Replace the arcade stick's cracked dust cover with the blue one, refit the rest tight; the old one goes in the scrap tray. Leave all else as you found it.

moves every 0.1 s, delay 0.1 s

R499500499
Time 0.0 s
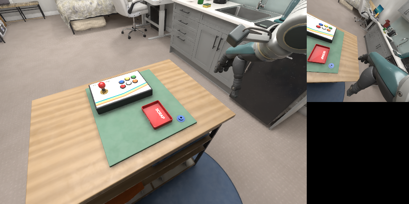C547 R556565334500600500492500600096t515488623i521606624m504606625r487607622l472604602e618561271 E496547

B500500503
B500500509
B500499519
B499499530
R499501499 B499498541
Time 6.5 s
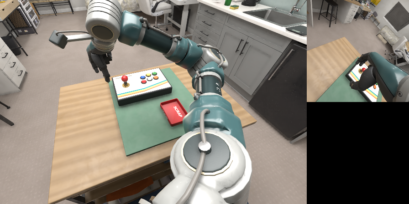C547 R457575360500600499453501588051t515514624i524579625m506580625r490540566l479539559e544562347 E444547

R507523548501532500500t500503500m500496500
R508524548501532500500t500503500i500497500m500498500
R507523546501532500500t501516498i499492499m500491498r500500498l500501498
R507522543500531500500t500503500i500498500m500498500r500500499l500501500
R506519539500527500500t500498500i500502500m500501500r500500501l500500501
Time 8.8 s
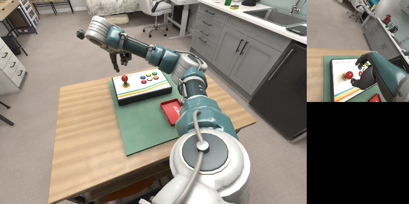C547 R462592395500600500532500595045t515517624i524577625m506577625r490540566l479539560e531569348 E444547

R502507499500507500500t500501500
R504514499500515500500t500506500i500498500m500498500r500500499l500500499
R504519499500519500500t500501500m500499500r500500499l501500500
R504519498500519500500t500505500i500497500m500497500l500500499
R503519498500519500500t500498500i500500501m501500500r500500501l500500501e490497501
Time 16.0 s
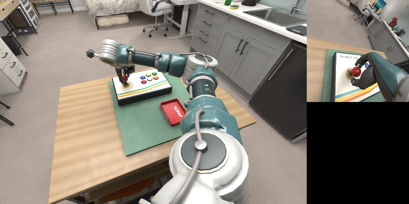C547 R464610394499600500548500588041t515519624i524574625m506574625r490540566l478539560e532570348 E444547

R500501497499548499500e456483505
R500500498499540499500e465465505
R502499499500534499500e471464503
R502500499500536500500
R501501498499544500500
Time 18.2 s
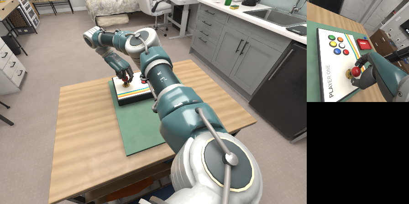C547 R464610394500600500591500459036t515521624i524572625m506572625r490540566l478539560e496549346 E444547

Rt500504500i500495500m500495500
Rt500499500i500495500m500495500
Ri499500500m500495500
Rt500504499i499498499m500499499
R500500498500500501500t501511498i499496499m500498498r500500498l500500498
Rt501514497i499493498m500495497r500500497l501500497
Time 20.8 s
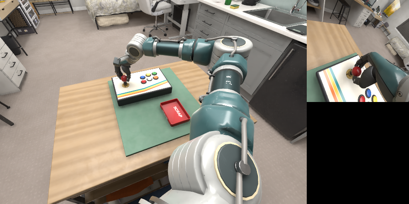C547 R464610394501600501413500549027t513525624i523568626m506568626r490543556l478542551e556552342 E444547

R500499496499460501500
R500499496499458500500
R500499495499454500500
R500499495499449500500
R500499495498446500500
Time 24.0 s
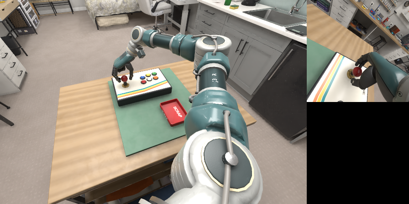C547 R464610394501600500400501495041t515518625i523575626m506574626r490540561l479540556e549553345 E444547

R500500498501544501500r500500504l500500502
R500499498500542500500
R500500498500542500500r500500502
R499500499500542500500m501500500l500500502
R500501499500543500500
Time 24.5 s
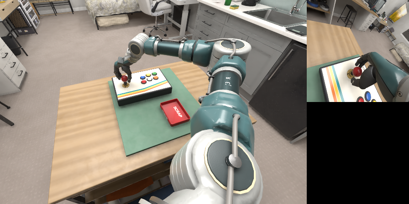C547 R464610394500600500427501568041t515519625i523575626m506574626r490540566l478540559e557554342 E444547

R500500500500546500500
R500500500501549500500e479492507
R500499499501552500500
R500499499500554500500l501499500
R500501499500556499500e452489512
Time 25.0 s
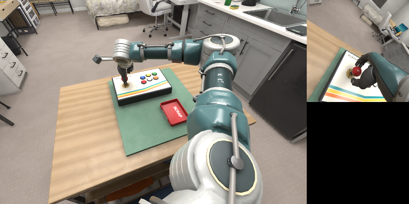C547 R464610394499600500495500600041t515519625i523575626m507574626r490540566l478539559e546551347 E444547

R500500499500557499500
R500499499500557499500
R501500498499556500500
R501500498499556500500e449500502
R500500498499556499500
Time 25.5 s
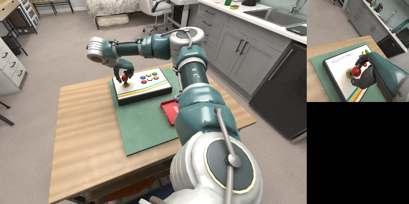C547 R464609394499600500585501553041t515519625i523575626m507574626r490540566l479539559e522549350 E444547

R500500498499556499500e452502496
R500501497499556499500e452498493
R501501498500556500500e454496491
R500499498500552500500e455496489
R501499499501534500500
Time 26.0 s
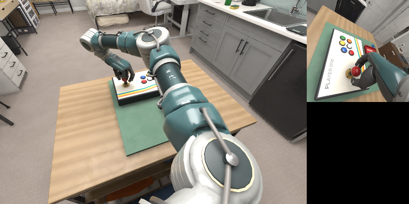C547 R464610394500600499593500464041t515519625i523575626m507574626r490540566l479539559e500549347 E444547

R500498499501514500500
hold
R501500498500500500500
R501501498
hold
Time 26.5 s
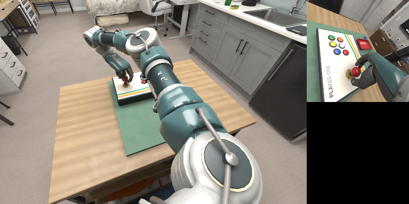C547 R464610394500600500591500459041t515519625i523575626m507574626r490540566l479539559e496549346 E444547

Rt500505500i500495500m500494500
hold
Rt500505500i500494500m500494500
Rt500505500i500494500m500494500
Rt499500500i500494500m500494500
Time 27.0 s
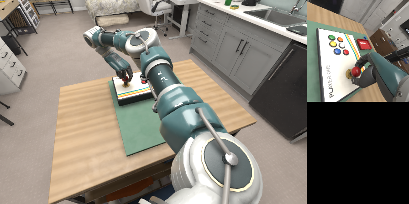C547 R464610394500600500591500459029t515523625i523568626m507567626r490540566l479539559e496549346 E444547

Rt500501499i500499499m500498499
Rt500507498i500497499m499497498
Rt501514497i500495498m499496497r500500497l500500498
Rt501516496i499493498m499493497l501500497
Rt502515497
R501499498500488500500m500493498r500500497l501501497
R501498498500468500500t502513497e518483503
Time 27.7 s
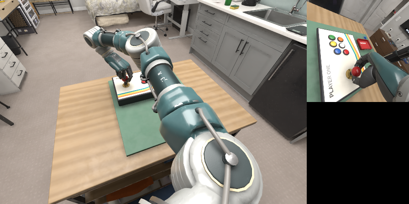C547 R464610394500600500593500463027t515525624i523568625m506566625r491540562l480539556e497549346 E444547

R501498498500451500500t501513497i499492498r500500497l500500498
R501497498500445500500r499500497l500500498
R501497498500444500500
R500497498501444501500t499513497r500501497l500501498e544486503
R500498498501444501500e548495502
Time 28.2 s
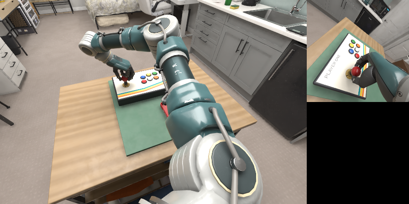C547 R464609394500600499591500542027t516525624i523568625m506566625r490540559l479540553e516540348 E444547

R500498498500444500500
R499498498500444500500r499501499l500501499e554516499
R499497498501444500500
R500497498501444501500
R499498497500444501500r500501499l500501499
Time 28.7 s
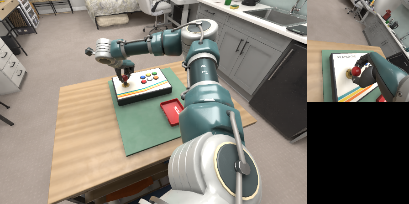C547 R464609394501600500507500600027t515526624i523569625m506567626r490542557l478541551e542546347 E444547

R499498497500445501500
R499498497500447501500
R499498497500451501500
R499498497500455501500
R499498496500458501500
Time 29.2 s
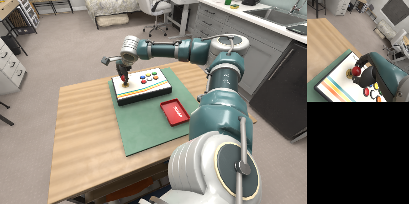C547 R464609394501600501428500570027t514526624i523569625m506568626r490542556l478542551e556552342 E444547

R499498496499459501500
R500498496499460501500t503511497i499491498m500491496r500501500
R500497497499460501500
R500497496499458500500
R499497496499454500500
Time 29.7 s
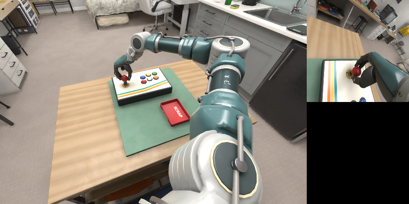C547 R464609394501600502401500515027t514526624i523568625m506567625r490543556l478542551e552552343 E444547

R500497496498450500500
R500497496498447500500
R500497496498445500500
R500497496499443500500
R500497495499451501500
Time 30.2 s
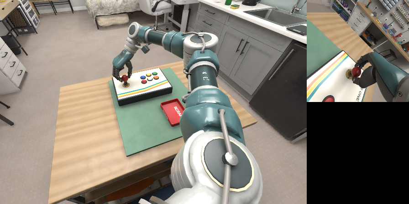C547 R464609394500600501426501433027t514525624i523568625m506566625r490543556l478542551e526553349 E444547

R501497495499471500500t502514497m500493498
hold
hold
hold
R501499497500501500500t502513497i500495499m500495498
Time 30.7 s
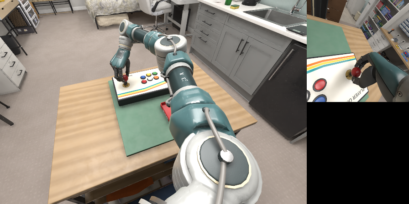C547 R464609394500600500454500411027t514524624i523567625m506566625r490543556l478542551e516554349 E444547

R501499497500502500500t501505499i500498499m500498499
R502500497500503500500t500499500i500501500m500501500
R502501497500507499500t500499500
R501501497500524499500t500499500i500502500m500502500
R501502498500543499500t501498500i500503500m500502500
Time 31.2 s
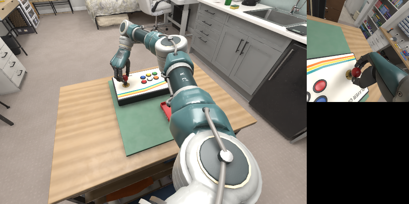C547 R464609394500600500443500418031t514521625i523568625m506567625r490543556l478542551e520554350 E444547

R502501498500554500500t501497500i500505500m500505500
R501500498500556501500t501497500i500505500m500507500r500500503l500499501
R499500497500555501500m500506499r500499504l501498505
R499500498501552501500t501500500m500503500r500498507l500498504
R499500498501548501500r500499504l501498506
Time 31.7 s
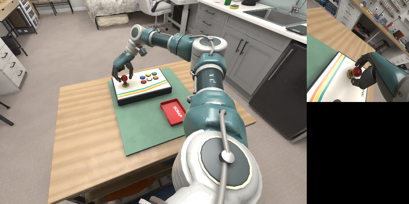C547 R464609394501600500401501486041t515518625i523574625m506575625r490542559l478540553e549554345 E444547

R500500498500545501500r500500503
R499500498500543501500r500500502l501500504
R500501499500542501500r500500502l500500502
R500500499500541500500
R501500499500543500500r500499501
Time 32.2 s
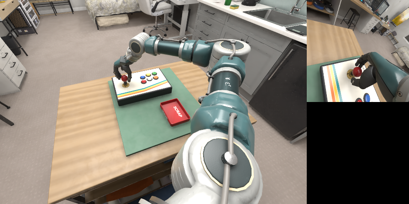C547 R464610394500600500418500557041t515519625i523574625m506575626r490542564l479539559e557554342 E444547

R499500499500546500500r500499501
R500500499501549500500
R500500499500552500500r500499501
R500500499500554500500
R500500499500556499500
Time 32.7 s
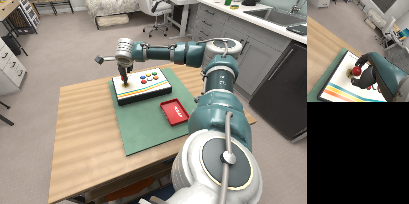C547 R464609394499600500486500599041t515519625i523574625m506575625r490540566l478539559e546554346 E444547

R500501499500557499500
R500500499500557499500
R501501498499556499500
R501500498499556499500
R501500498499556500500
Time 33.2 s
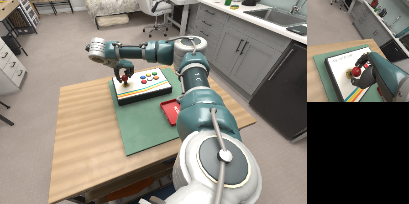C547 R464609394500600500573500569041t515519625i523574625m506575626r490540566l479539559e522556350 E444547

R500500498499556500500
R500501497499556500500
R500499498500556499500
R501499498500553499500e451478487
R500499499500534500500
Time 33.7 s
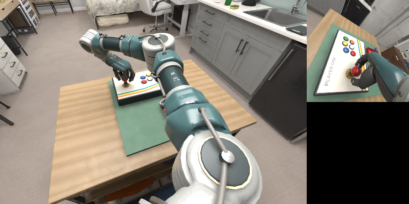C547 R464610394500600499598499479041t515519625i523574625m506575626r490540566l479539559e499550347 E444547

R500498499501514501500
hold
R502501498500500500500
R501501498
hold
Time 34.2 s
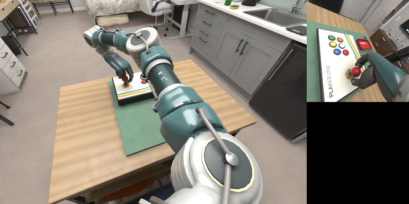C547 R464609394500600500591500459041t515519625i523574625m506575626r490540566l479539559e496549346 E444547

Rt500506500i500496500m500495500
hold
Ri500496500m500495500
Rt499500500i500496500m501495500
Ri500496500m501495500
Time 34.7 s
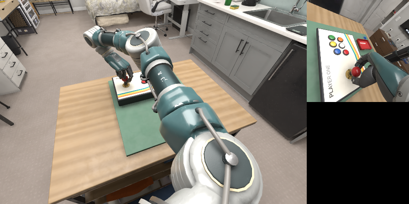C547 R464610394500600500591500459032t515523625i523570625m506570626r490540566l479539559e497549346 E444547

Ri500496500m500495500
Ri500501500
Rt501507499i500498500m500498499
Rt501513497i500496499m500496498r500500497l501501498
Rt501514497i500494499m500495498
R501500498500488500500i499494498m500494497r500500497l501500497
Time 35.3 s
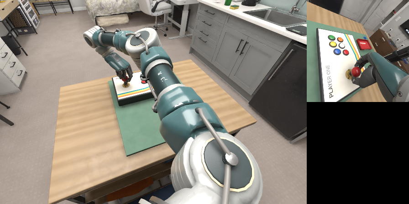C547 R464610394500600500591500459028t515524624i524568626m506566626r490540565l479539558e496549346 E444547

R501499498500468500500t501513497i499493498m500493497r500500497l500500498e518483503
R501498498501451500500r500500497l500500498
R501497498501445500500t500513497r500500497l500500498
R501497498500444500500t500515496i499492498m499492497r500500497l500501498e540483504
R500497498500444500500l500501498
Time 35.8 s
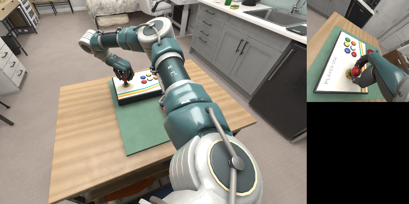C547 R464609394500600500597500524027t516525624i524568625m507566625r490540560l479540555e512541348 E444547

R500498498500444500500r500501497l500501498
R500498498500444501500l500501498e554507501
R499498498500444501500e556516499
R499498498501444501500t500514497r499501499l500501499
R499497497501444500500
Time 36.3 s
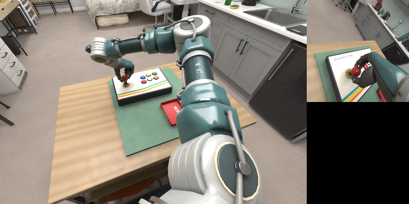C547 R464609394500600499526501596027t516526624i524568625m506566625r490541557l478541552e537544348 E444547

R499497497500444500500
R499498497500445501500t499513497i499490498r500502499l500500499
R499498497500447501500
R499498497500451501500
R499498497500455501500
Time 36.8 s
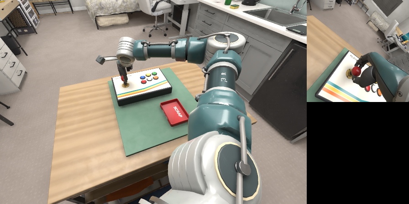C547 R464609394501600500446501584026t514526624i524569626m505567626r490543556l478542551e555551342 E444547

R500498497499458501500
R500498497499459501500
R500498497499460501500
R500498496499460501500
R500497496499458501500t503513497m501490497
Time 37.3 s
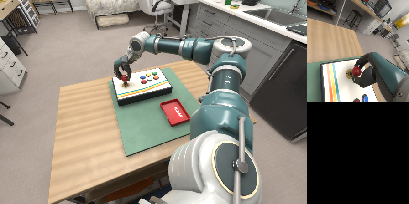C547 R464609394501600501402501521026t513526624i524568626m505567626r490543556l478542551e555552343 E444547

R499497497499454500500
R499498496499450500500
R500498496498447500500
R500498496498445500500
R500498496499444500500
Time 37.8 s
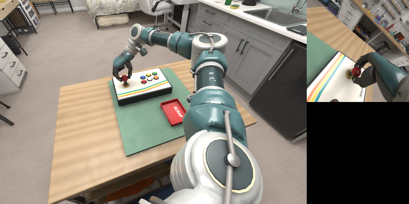C547 R464609394500600501414501448026t514525625i524567626m506566626r490543556l478542551e533552349 E444547

R501498496499451500500
R501497495499471500500
hold
Rt501516496i498493498m500494497
hold
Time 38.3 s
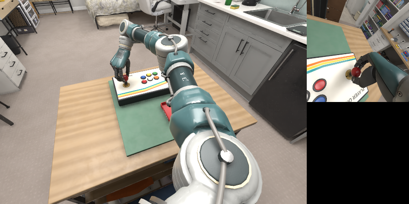C547 R464609394499600500454500411027t515524625i524566625m506565626r490543556l478542551e516554349 E444547

Rt502514497i499495499m500494498
R501499497t501506499i500498499m500497499
Rt500499500i501500500m500500501
R501500497500503500500i500501500m500501500
R501501497500505500500t500498500i500502500m500502500
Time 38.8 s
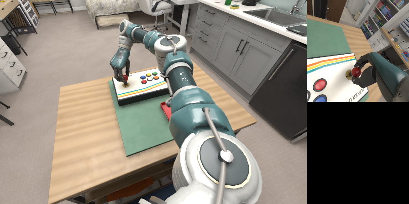C547 R464609394500600500453500412030t514522625i524567625m506567626r490543556l478542551e516554349 E444547

R501502498500520500500t501498500i500503500m500502499e523495500
R501502498500539499500t501496500i500505500m500505500
R502501498500553500500t501495499i500506500m500507499r500499502l500499501
R501500497500557501500t500498500r500498506l501498505
R500499498500555501500i500502500r500498505l501499504
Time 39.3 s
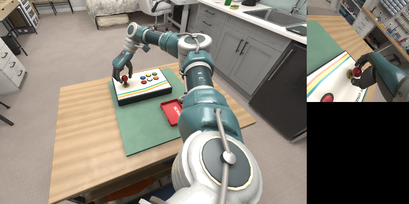C547 R464610394501600500410501457042t515517624i524574625m506574625r490542558l478541552e539553348 E444547

R499499498500552501500t500501500m500501500r500497505l501499506
R498500498500548501500t500501500r500498503
R499500498500545501500r500499503l500499504
R500500498500543501500l500500502
R500500498500542501500r500501502
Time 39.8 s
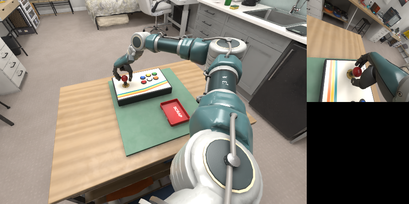C547 R464610394501600500407501536041t515518625i524575625m506575625r490539564l478539559e556554343 E444547

R500500498501542500500
R500500499500543500500
R500500500500545500500r500500501
R500500500500547500500
R500500499500551499500
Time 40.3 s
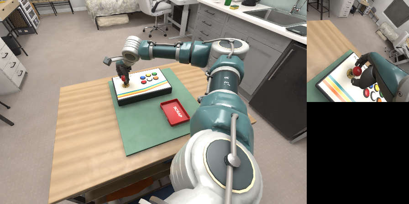C547 R464610394500600499464500593041t515518625i524575625m506575625r490540566l478540559e553553344 E444547

R500500499500554499500
R500500499500556500500
R500501499500557499500e448480510
R501501498500557499500
R501497500501557499500e446483504
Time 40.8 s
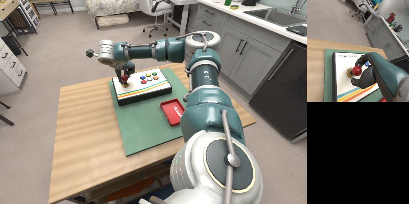C547 R464609394499600500555500583041t515518625i524575625m506575625r490540566l478540559e532548349 E444547

R501501498499557499500
R501500499499557499500
R500500498499556500500
R500501497499555500500e454503495
R501501497499555500500e454501493
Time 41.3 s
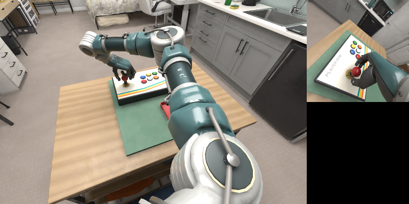C547 R464610394500600499600500502041t515518625i524575625m506575625r490540566l478540559e509549349 E444547

R501500498500554499500e453498489
R501499498500539500500e465497491
R500498499501518500500
hold
R501500498
